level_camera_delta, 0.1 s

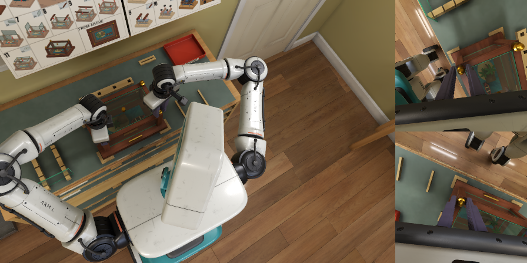R 34 1066 484, 0 100 0, -69 0 -72, 26. L -162 1067 364, 0 100 0, -28 0 96, 26. Base. Camera 1237, 16 92 35, 99 -17 0

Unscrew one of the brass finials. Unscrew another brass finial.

R500500500500532500500 L500500500500532500500 B500500500
